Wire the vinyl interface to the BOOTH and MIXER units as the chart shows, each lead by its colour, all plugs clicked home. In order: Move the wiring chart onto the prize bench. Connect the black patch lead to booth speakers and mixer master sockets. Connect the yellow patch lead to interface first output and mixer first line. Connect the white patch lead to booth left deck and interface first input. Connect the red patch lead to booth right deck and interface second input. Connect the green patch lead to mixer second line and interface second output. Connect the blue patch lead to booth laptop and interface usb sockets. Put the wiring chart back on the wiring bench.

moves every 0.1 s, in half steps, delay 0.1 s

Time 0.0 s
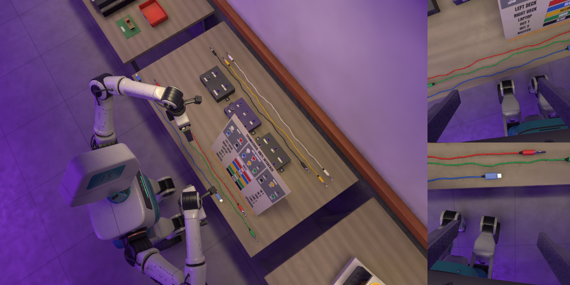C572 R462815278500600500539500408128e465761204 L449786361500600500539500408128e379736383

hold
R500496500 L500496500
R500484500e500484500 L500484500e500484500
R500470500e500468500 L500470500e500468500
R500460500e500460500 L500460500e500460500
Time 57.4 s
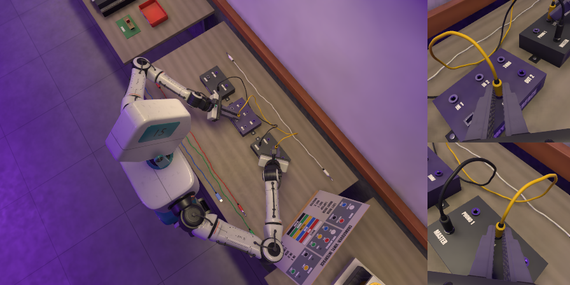C572 R554849353521572566596497472013e532785236 L508849397578562492489501401013e392795440

R501520498493500503500 L499518502
R501508498 L499506502
R501504498 L499504502
hold
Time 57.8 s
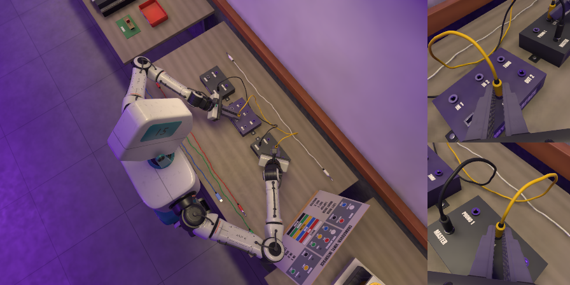C572 R554849353521572566596498472013e533785236 L509849397577563492489500401013e393794440

hold
R501502498497500500515 L500502500500500503514
R501500498 L500500500
hold
hold
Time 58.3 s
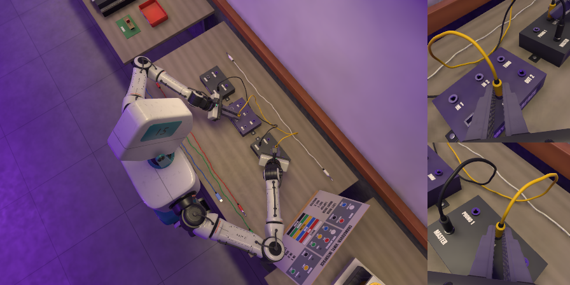C572 R554849353520573565596498472013e533785236 L509849397577564492489500401013e393794440

hold
hold
hold
hold
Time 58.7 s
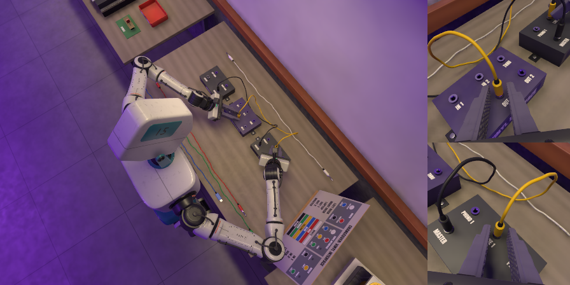C572 R554849353521574564596497472028e533784236 L509849397576564492489500401027e393794441

R501474488498500499500e500478490 L485476507500500503500
R501446474494496498500 L471450516504502505500
R509432467486492495500 L468436534509508511500
R522432466479486492500 L472434549516512519500
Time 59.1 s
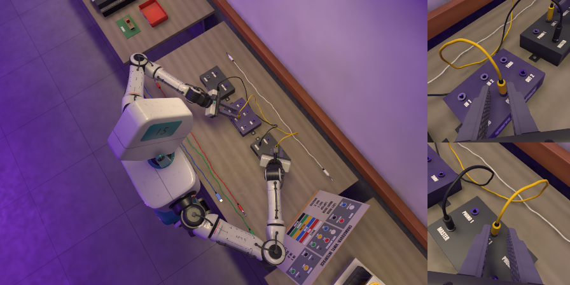C572 R555841349520576562597495474028e533780234 L504842400574567492488502401027e390789442

R533440472474482491500 L480442559520516524500
R539450474470482491500 L487452562521516525500
R540458479471482489500 L493460564521516525500
R542464483471482489500 L496466564520516527500e533466506
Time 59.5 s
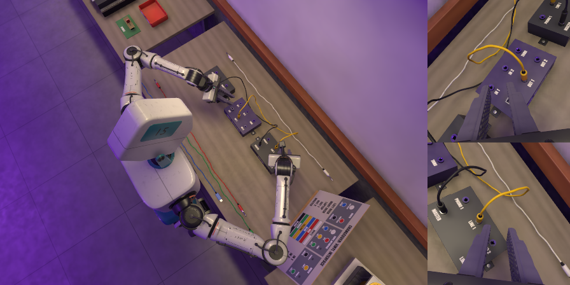C572 R562828343519585548598484489028e534772236 L500829413561579496475514404027e389778443

R543472484471482489500 L499470563521516525500
R543476484471482489500 L499472563521516525500
R543480484471484489500 L498476565521516525500
R543484484471484489509 L498482565523516526509
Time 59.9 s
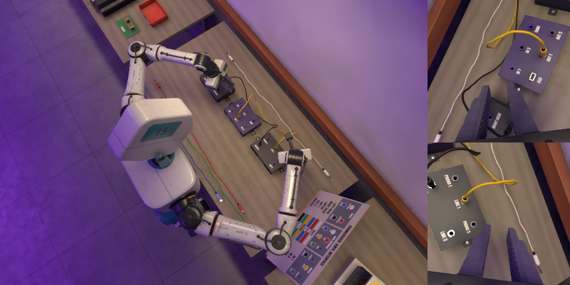C572 R571822339521593532597476508028e537766244 L500823427544590502460522411027e397771444

R544488483471482489500e506470543 L498488568523516526500
R546492481471482489500e504474542 L500492569521514525500
R546496481472482487500 L497498569522514524500
R546502481471482486500 L497502569524516525500
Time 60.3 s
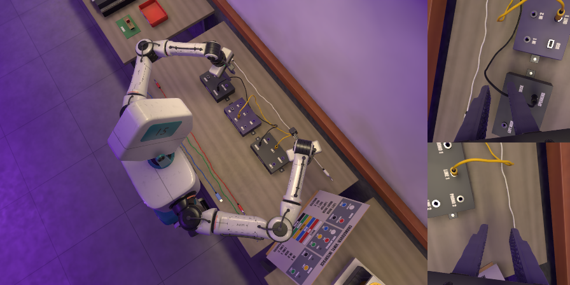C572 R581820335525596514592472527037e538761255 L499820442526596513444526421035e407767444

R546506481469484488500 L499504570524516525500
R547508482471484489500 L497510572522516524500
R548514481471482489500 L497516572522516524500
R547518479472482487500 L497518572521514525500
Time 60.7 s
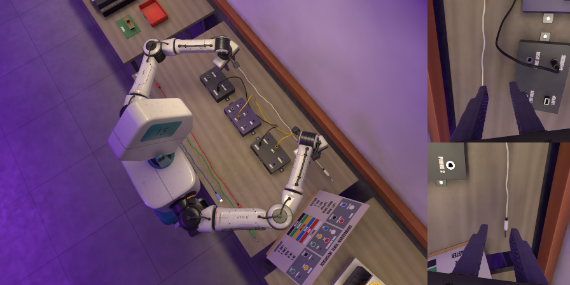C572 R592821331532595496585473546037e539759264 L499822458510596527430526434036e416765442

R548524481472482487500 L497522572521514525500e537494487
R548528481471482489500 L497528572524516525500
R547532482471482489500 L500532572525516523500
R546534484472482487500 L500536569522516524500
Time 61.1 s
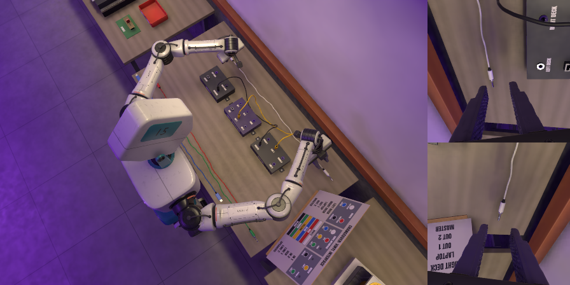C572 R601826327540590482576478561037e539761273 L498826472497592540419521445036e425765439

R543540484472482487500 L500540564522516524500
R542544486472482487500 L503546561522516524500
R538548488474482489500 L505550555521516522500
R533550492475482490500 L503552547521516522500
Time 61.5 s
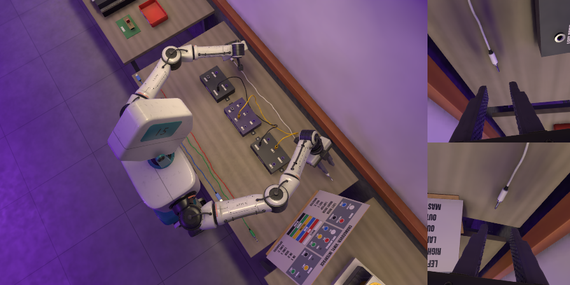C572 R612836323553579469564488576037e538767281 L498836489485581557409511460036e434769435

R528552495477486491500e488534541 L504554535519514518500
R521552498481488492500 L506554526516512516500
R514548501485490494500 L506550519512510514500
R509540501489492495500 L506542509510508510500
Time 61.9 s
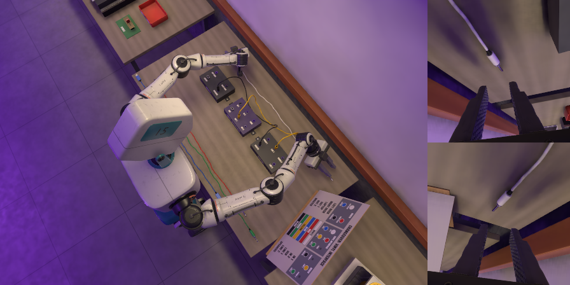C572 R618848322561570462555498584037e536775289 L499848496480570568405502470036e443778429

R504522501494494495500 L503524502
R500506500498498499500
L500500500
R500500500
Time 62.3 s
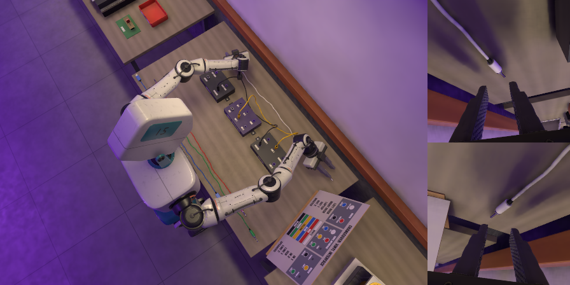C572 R619852322563567461552500585037e534779292 L499852497480567571404500472036e446782426

R502502501 L502504501500500500497
R500512503 L502512501
R498524503 L502522501
R499528504500498500500 L500528503
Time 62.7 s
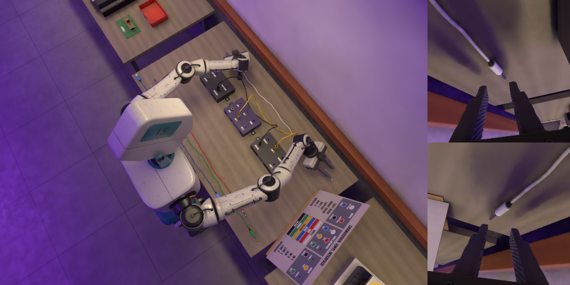C572 R619854323563567461552500585037e534780293 L500854497480567571404500472036e446783425

R499528504 L500528503
R500526503 L502526501
R499522502 L502522501
R499520502 L501520498
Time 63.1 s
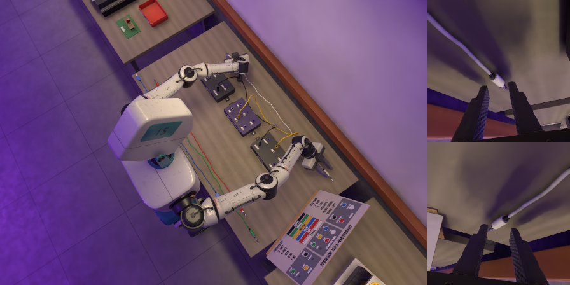C572 R619860323563567462551500586037e532785295 L500860498479567571404500472033e449787422

R500516500 L500516500
R500510500
hold
L501502498
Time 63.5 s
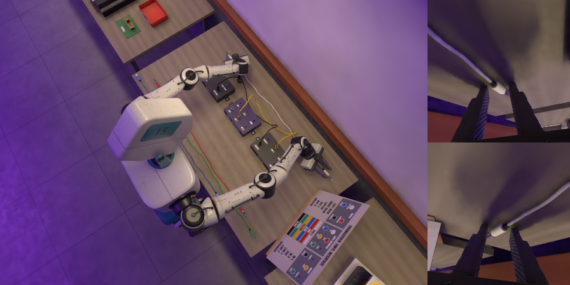C572 R618862323564567462551500586037e531787297 L500862498480567571404500472033e450790420

R500502500500500500464 L501502498500500500467
hold
hold
hold
hold
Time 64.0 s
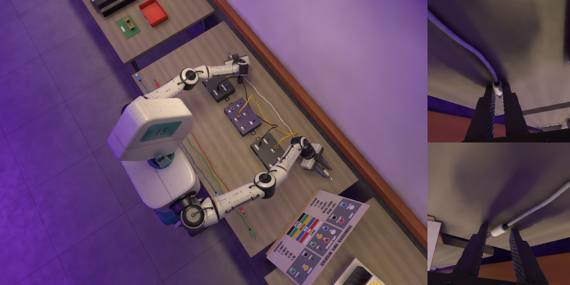C572 R618862323564567462551500586028e531787297 L500862497480567571404500473013e450790420

hold
hold
hold
L500502503
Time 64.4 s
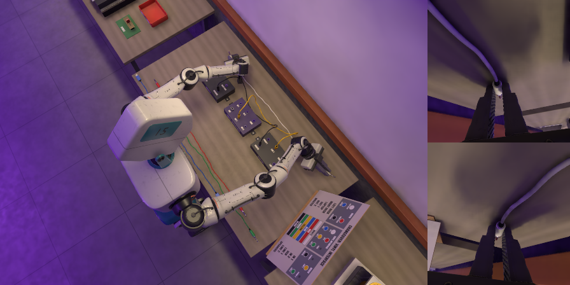C572 R619862323564567462551500586013e531787296 L500862497480567571404500472012e450790420

hold
R497492500503502500500 L500492500498500499500
R492466504509506501500 L500466493495496494500
R487436511516512502500 L501438486491492489500e470446542
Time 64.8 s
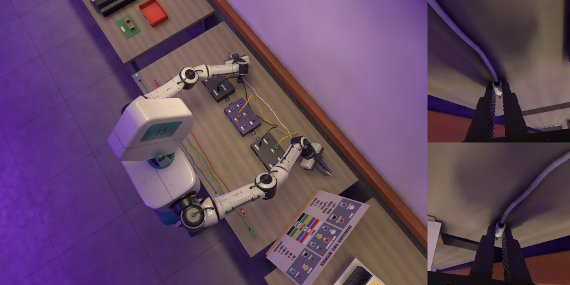C572 R618862324564567462552499586013e531786296 L500862497480568571404500473012e449789421

R476422517523518502500e519440477 L498422482483490486500e464434543
R466424523526522504500e514438478 L495424479480488483500e463440538
R463430528526524504500 L494430481480486483500
R461438531529524504500 L494438481481486482500
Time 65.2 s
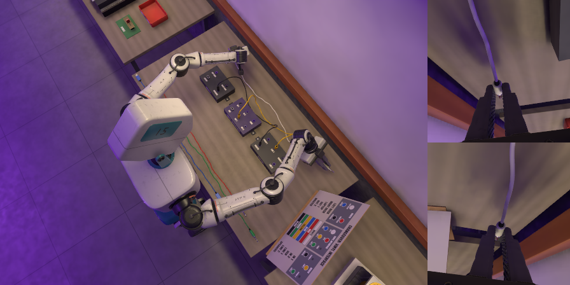C572 R612844328557575467564485576013e536774289 L500845493484578560407508464012e441777430

R458446534529522504500 L493444483480488480500
R458450534528522503500 L492450484480488480500
R456456537526524504500 L493456485480486483500
R455462539528524505500 L492462487480486483500
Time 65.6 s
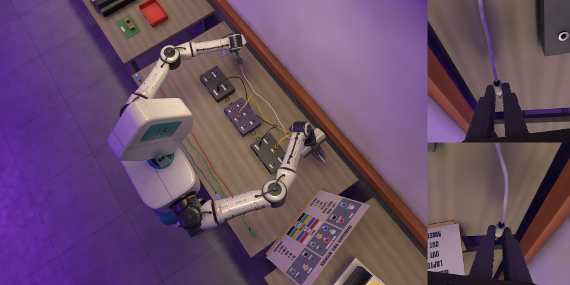C572 R603832336551583476576471558013e537766285 L498833489491588547413516453012e433769436

R454466541529522504500 L492466487481488482500
R452470542529522504500e500480493 L489470487481488482500
R451472544528522503500 L489472487481486482500
R450474545528522503500 L489476487480486480500
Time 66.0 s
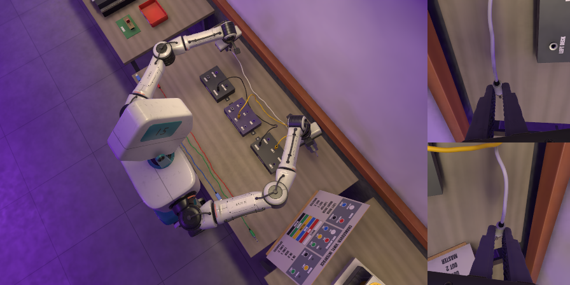C572 R592825345545588486585462536013e537762284 L496825486500595533421520442012e427766439

R450478545529522504500 L489478487480488480500
R450478545529522504500 L489478487481488482500
R449480547529522504500 L489478487481488482500e466492510
R447482550529522504500 L489480487480488483500
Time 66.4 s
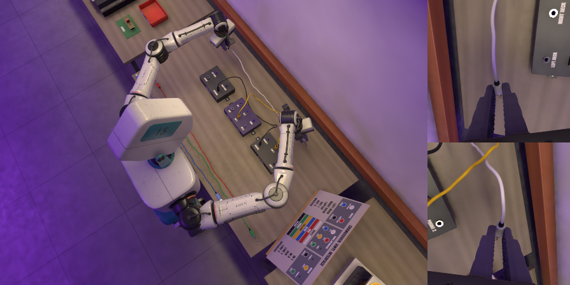C572 R581819355542591499590459512013e537760283 L494820483511598519430521432012e419765441

R445482552529522504500e499494502 L489480487480488480500
R441484554529522504500e498494506 L488484486480488480500
R438486556529522504500e497500510 L486486485481486482500
R436488558528522503500e496504516 L487488483481486482500
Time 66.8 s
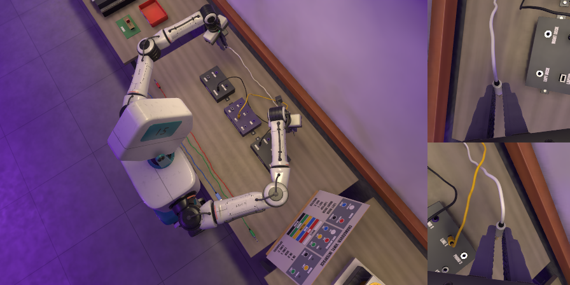C572 R570816366541591511591460490013e537759283 L491816481523597507439520423012e410765443

R435490559528522503500e494502523 L487488483480488480500
R430494563529522504500 L486492482478488482500
R427496568529520504500 L486496482480488483500
R424500568529520504500 L484500481481488482500
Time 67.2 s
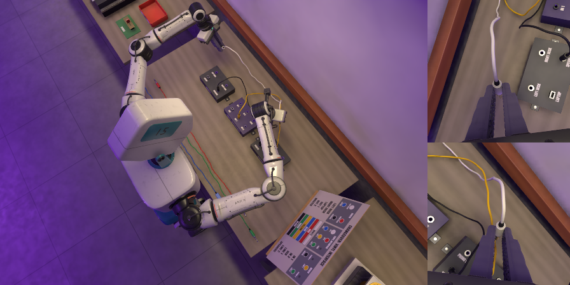C572 R553814381542587525588468463013e535760289 L488814477538592495451515414012e400767444

R421506569526520504500 L482504480481488482500
R420510570526520504500e475514559 L482508480483490483500
R420516570525520503500e471510558 L482512480484490484500
R422520567523518502500 L482520480483490486500
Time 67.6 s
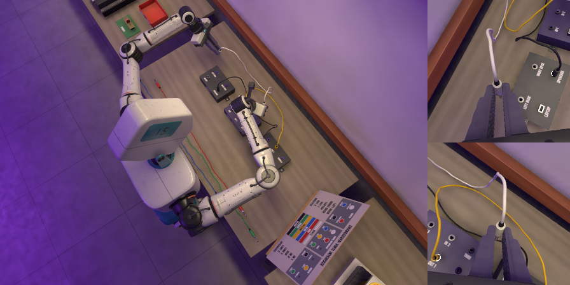C572 R535815397545582536581480445013e531764300 L484815472551585487461510408012e388770444

R425528567523516502500 L484528481483492486500
R430540563523516502500 L484538484486492485500
R437552553520514502500 L486550485488492486500
R450560543516510502500 L488558486490494490500
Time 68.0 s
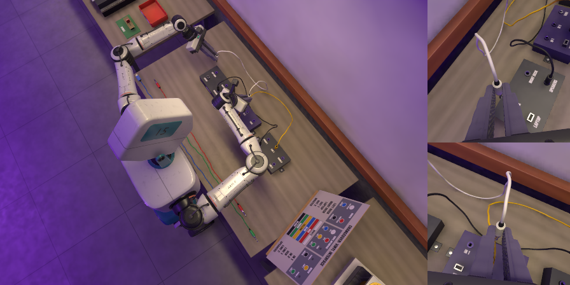C572 R521822409548577542574490433013e522769314 L481821469560578482468503405012e377773441

R466562530512506501500 L491562491492496494500
R477560518507504500500e479532515 L496560495495496496500
R489552509e487524508 L497552498
R496538502e493520503 L498538499
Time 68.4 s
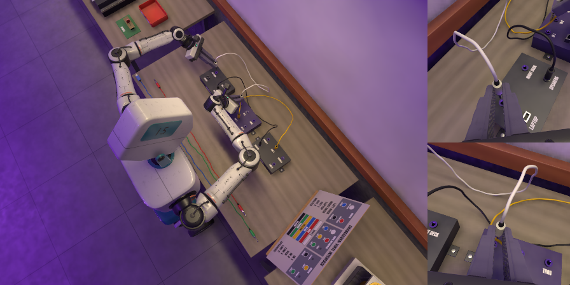C572 R512835417550573546569497428013e515778321 L479834467565573480472499404012e373775440

R497520500502500501500e498508503 L500520500
Re500502500
hold
hold
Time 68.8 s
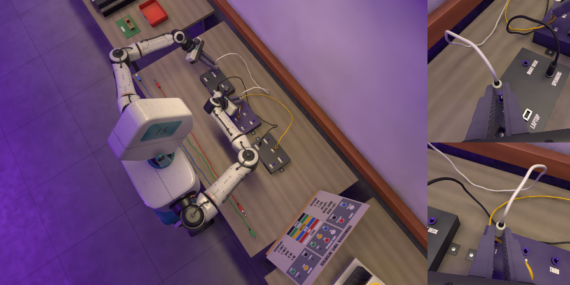C572 R512840417550573546569498428013e514781321 L479839466565573480472499404012e373776440

hold
R501502498498500499500 L498504499501500498500
R500504497 L498508496
R498508499 L500510497
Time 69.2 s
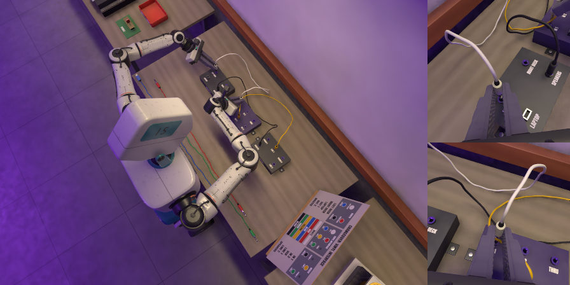C572 R512840417551573546569497428013e514781321 L479840466565573481472500404012e373776440

R498512499 L500510500
R500512500 L502510501
R500510500 L500510500
R500510500 L500510500
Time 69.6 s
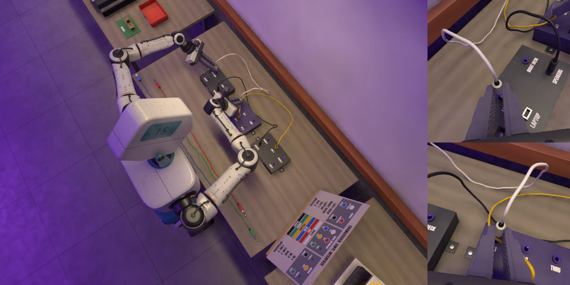C572 R511843417551573546569497428013e514782321 L479842466566573481472500404012e373777440

R500508500499500502500 L500508500
L500506500
hold
hold
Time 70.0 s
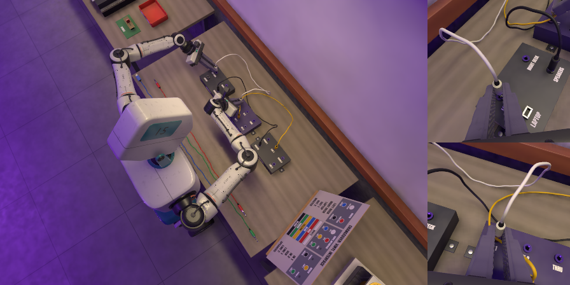C572 R511844417550574545569497428013e514783321 L479844466565573481472500404012e373777440

hold
R501512498 L500512500
R500524500501500498500 L500522500
R501532498 L500530500
R503536500 L500536500
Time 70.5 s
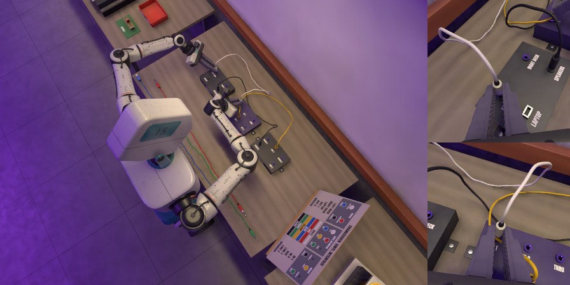C572 R511845417551573546569498428013e513784321 L479845466566573481472500404012e373778440

R503536500 L501536498
R503542500e495512504 L501544498
R503540500 L501540498499502504500
R503540500 L501534498
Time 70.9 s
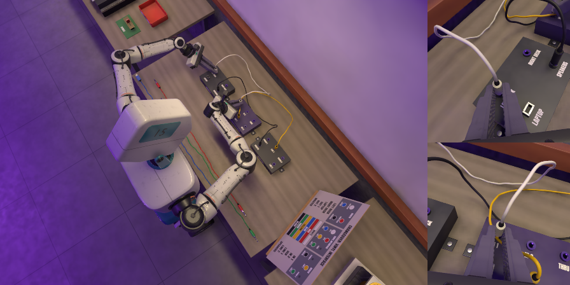C572 R511849417552571547569498428013e513786321 L479849466567572481472501404012e374779440

R503542500
R503538500 L501532498
R503526500 L500520500
R503514500 L500508500
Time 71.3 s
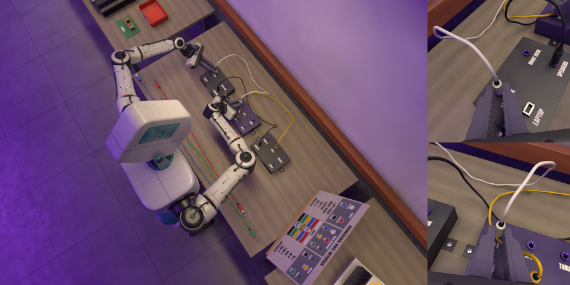C572 R511849417553570548569498428013e513786321 L479849466567571481472501404012e374780440

R503510500 L501506498
L501504498
hold
hold
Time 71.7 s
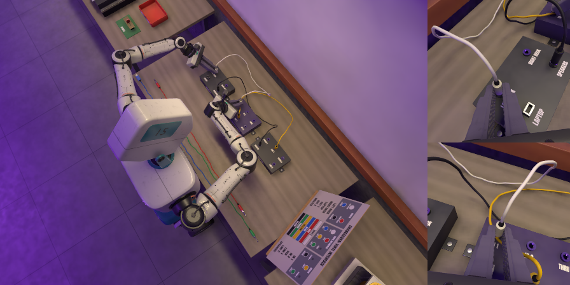C572 R511849417551572547569498428013e513786321 L479849466566573481472500404012e374779440

R501492498
R501470498
R501448498e506470502
R500432500501502498500e507462500
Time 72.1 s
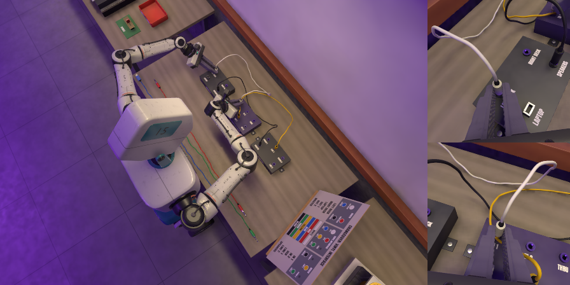C572 R512848417550573546569498428013e514785321 L479849466566573481471500404012e374779440

R500436500e505462504
R500442500 Le502496501
R500446500
R502456501
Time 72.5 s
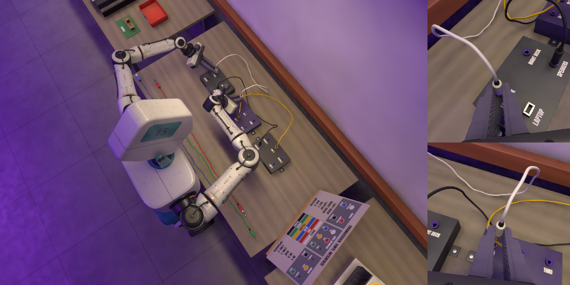C572 R512833417551573546569498428013e515776321 L479849466566573481472500404012e374779440

R502466501
R502474501
R500500500
R500528500
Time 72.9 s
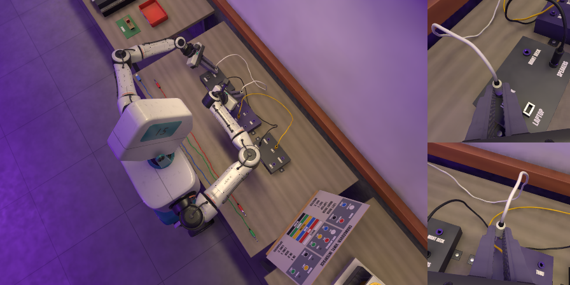C572 R512824417551573546569498427013e516772321 L479849466566573481472500404012e374779440

R500542500
R499544502
R500544500
R500538500
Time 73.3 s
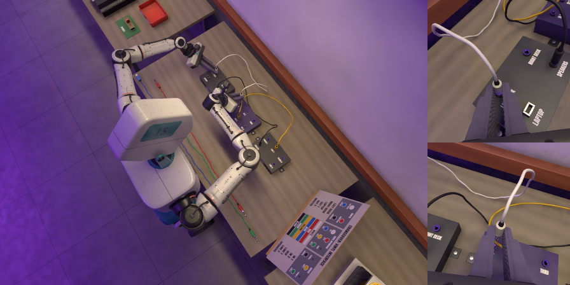C572 R512832417551573546569498427013e515777321 L479849466566573481472500404012e374779440

R500532500
R500526500
R500514500
hold
